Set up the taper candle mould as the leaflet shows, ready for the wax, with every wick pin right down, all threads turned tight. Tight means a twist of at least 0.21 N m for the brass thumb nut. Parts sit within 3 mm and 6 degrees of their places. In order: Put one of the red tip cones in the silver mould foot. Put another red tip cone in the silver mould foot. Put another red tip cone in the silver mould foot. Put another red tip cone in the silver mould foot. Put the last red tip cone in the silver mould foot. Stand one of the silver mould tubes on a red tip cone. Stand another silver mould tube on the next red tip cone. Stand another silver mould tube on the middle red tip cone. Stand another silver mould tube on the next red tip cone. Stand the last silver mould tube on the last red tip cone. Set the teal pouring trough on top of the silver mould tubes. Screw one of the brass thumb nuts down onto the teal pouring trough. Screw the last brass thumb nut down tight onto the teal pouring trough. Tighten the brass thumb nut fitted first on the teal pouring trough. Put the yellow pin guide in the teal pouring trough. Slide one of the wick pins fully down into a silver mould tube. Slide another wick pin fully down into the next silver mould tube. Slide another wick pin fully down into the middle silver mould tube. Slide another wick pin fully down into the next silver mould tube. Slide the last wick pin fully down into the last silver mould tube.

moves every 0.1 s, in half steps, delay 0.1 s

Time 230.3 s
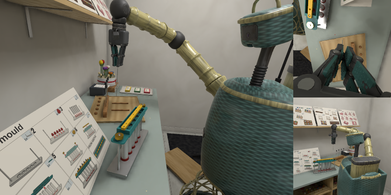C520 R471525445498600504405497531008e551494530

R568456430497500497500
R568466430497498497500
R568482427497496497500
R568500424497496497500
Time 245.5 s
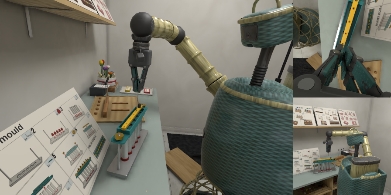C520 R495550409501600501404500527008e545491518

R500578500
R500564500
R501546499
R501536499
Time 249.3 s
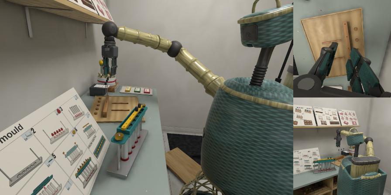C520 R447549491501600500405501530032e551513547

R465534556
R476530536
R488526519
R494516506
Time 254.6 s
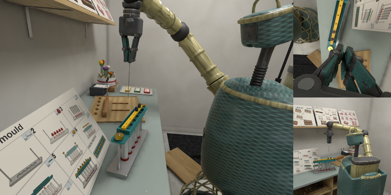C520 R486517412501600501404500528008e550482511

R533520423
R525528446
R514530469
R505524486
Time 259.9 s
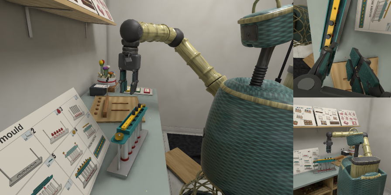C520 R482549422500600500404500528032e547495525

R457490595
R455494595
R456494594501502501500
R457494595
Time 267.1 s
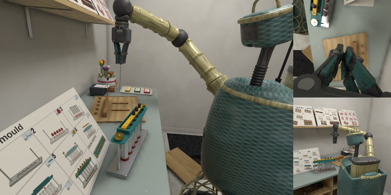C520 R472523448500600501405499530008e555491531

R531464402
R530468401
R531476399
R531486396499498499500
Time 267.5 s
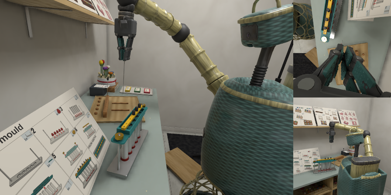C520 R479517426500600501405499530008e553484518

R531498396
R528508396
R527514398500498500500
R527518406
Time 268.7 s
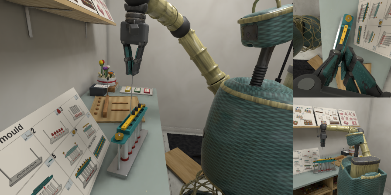C520 R490524389500600501404500527008e546479495

R500508500
R500516500
R499516499
R499514499
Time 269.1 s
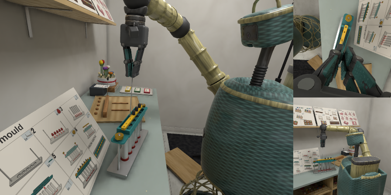C520 R489527389500600501404500527008e545479496

R500512500
R501510501
R500508500
R500510500
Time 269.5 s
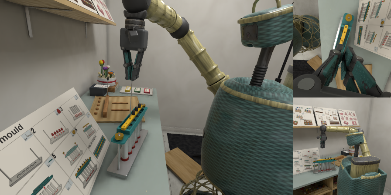C520 R489529389500600501404500527008e545480496

hold
hold
hold
hold
R501526499
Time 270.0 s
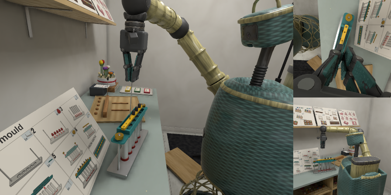C520 R489530389500600501404500527008e544480496

R501552499
R500574500
R500586500
R500592500
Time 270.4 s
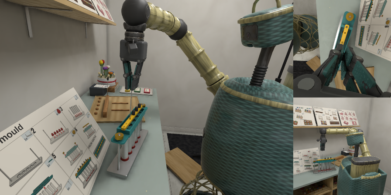C520 R489542389500600501404500527008e541484498

R500588500
R500576500
R501562501
R501548501
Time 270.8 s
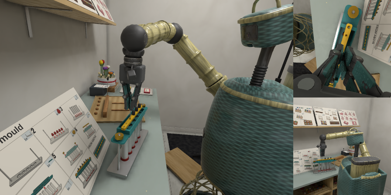C520 R489560389500600501404500527008e537489499

R500538500
R501528499
R501520499
hold
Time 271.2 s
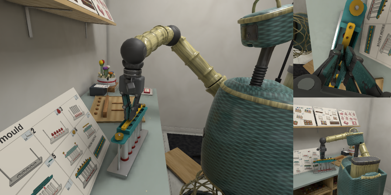C520 R489568390500600501404500528008e535491500

hold
R500506500501500499515
R500504500
hold
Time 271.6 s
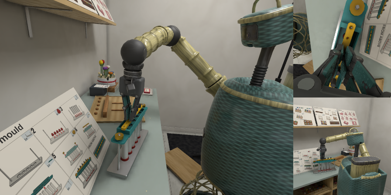C520 R489568390500600501404500528016e535491499

hold
hold
hold
hold
R500470503
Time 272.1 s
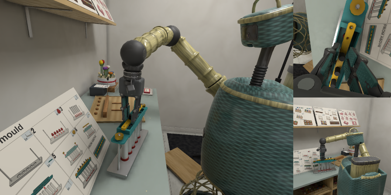C520 R489568390501600501404500528023e535491499

R497440509500500500509
R489430534
R478440563
R469454587
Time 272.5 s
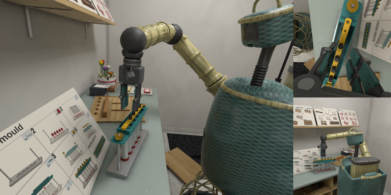C520 R487555397500600501404500528032e539489505

R466466598
R463476604
R463486607
R466492607501502501500
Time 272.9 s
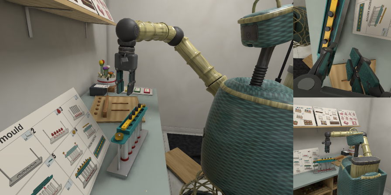C520 R479550419501600500404501527032e545492520

R469496606
R470498608
R469500609
R467502608
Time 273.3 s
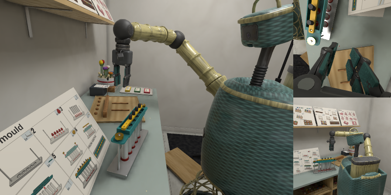C520 R472549442500600500404500528032e551497533

R469502606
R467502608
R467500608
R466498607
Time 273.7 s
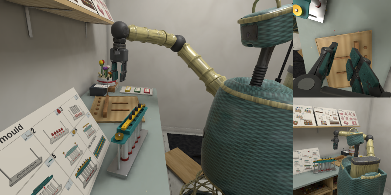C520 R465549466500600500404500528032e556503544

R465496605
R462494605
R460494604
R459494602
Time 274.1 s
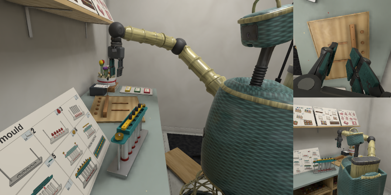C520 R457548489500600500404500528032e559507550

R456494602503502500500
R453496602
R452500601
R452510598
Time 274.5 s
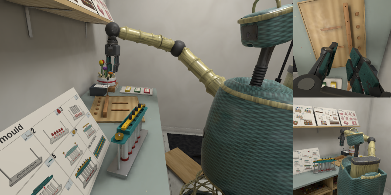C520 R447547511501600500404500529032e558511552

R450520594501502501500
R456528580
R463534564
R474532541501500501500
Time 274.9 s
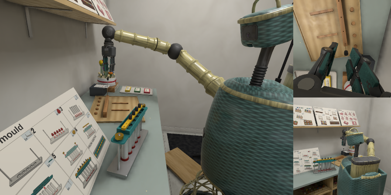C520 R438553529500600500404500530032e554517552

R485528521
R493516507
hold
hold
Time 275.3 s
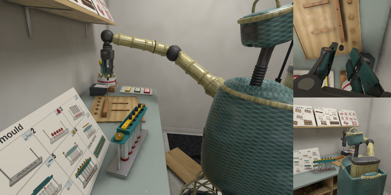C520 R436557533500600500404500530032e553519553

hold
hold
R503518494503500503500
R506536489504500504500
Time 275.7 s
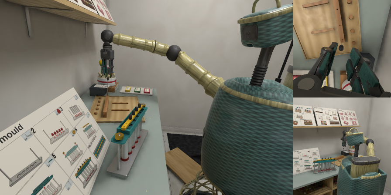C520 R436558532499600501404499530032e554519553

R504542493503500503500
R501536499
R499530499
R499522499
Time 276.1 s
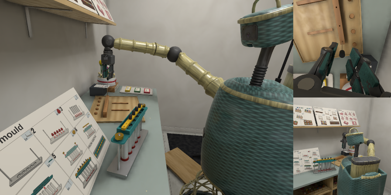C520 R436566531498600503405497530032e555521556

R501512499
hold
hold
R499498499500500500468
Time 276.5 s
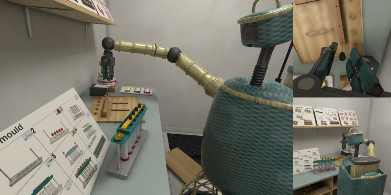C520 R436568531498600502405497530032e555522556

hold
hold
hold
R501496499
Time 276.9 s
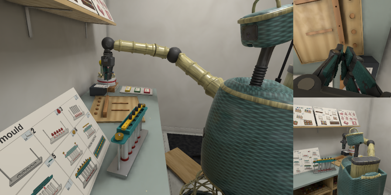C520 R436568531498600502405497530008e555522556

R501478499
R501460499
R503450497
R500454497
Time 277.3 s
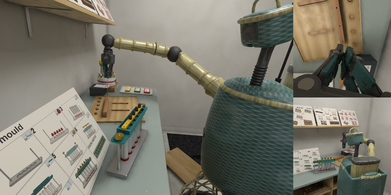C520 R437561531498600502405497530008e555519555

R500464497
R501476499
R500486500
hold
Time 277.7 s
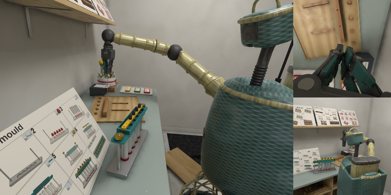C520 R437555531498600502405497530008e555517553

hold
hold
R510478481
R519456463
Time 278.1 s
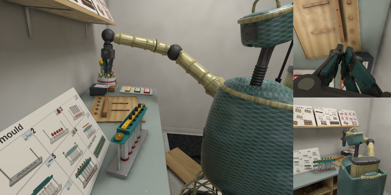C520 R437554530498600502405497530008e555516553

R532448436
R541458417
R544470409500500500500
R544474406
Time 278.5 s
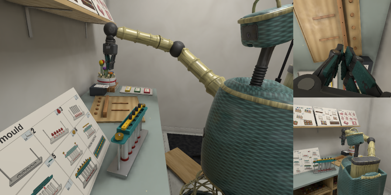C520 R445545514497600503405496530008e559510551

R544476403
R543474402
R537470402e497478480
R531466402
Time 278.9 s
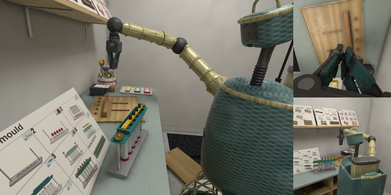C520 R454539493497600503405496530008e560504548

R528466399497498497500
R528466399
R528466399
R530466401
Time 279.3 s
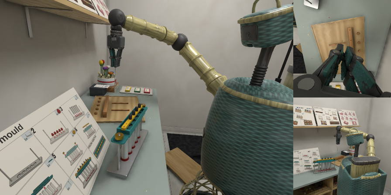C520 R461532472498600502404498529008e558497540

R530466401
R527464401499500499500
R527466401
R527470401
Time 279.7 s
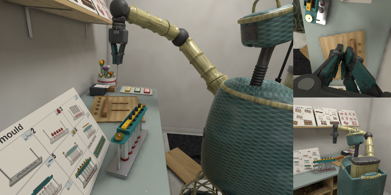C520 R467525450499600502404498529008e555490529

R528470399
R528470399
R527470401
R527470401
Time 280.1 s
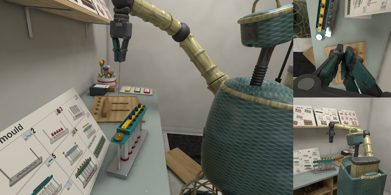C520 R473518429499600503404498529008e553483517

R528472399499500499500
R527478398499498499500
R526490396
R527504398499498499500
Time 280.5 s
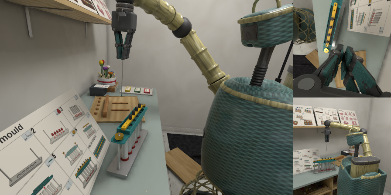C520 R479514407499600502404499528008e550478502

R526516399
R527524403497500500500
R523528416497500500500
R518530433
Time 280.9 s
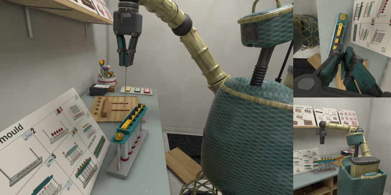C520 R485519386500600502404499528008e546476488

R512530456499498499500
R508526474
R504514490
hold
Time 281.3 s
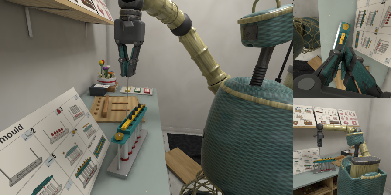C520 R487524380501600501404500527008e544477485

hold
hold
hold
R500508500
R500516500
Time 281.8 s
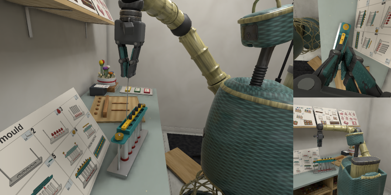C520 R487525380500600501404500527008e544477485

R500518500
R500514500
R500512500
R500510500
